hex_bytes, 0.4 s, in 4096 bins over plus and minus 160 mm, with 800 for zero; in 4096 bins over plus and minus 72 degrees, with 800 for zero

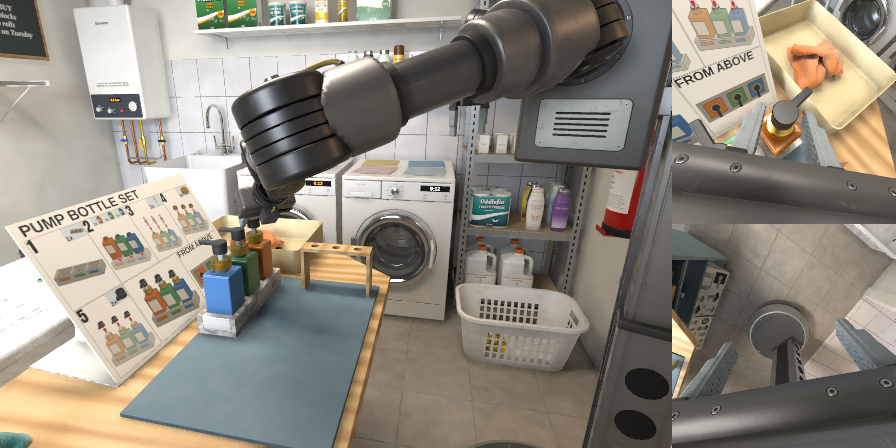R 393 122 1226, 1 100 0, 86 0 51, 110. L -185 269 841, -40 63 66, 86 2 51, 41. Base. Camera 453, 0 32 95, 100 1 0

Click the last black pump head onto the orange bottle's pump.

80080080080080080000080080D8247AC73C847A19800800800
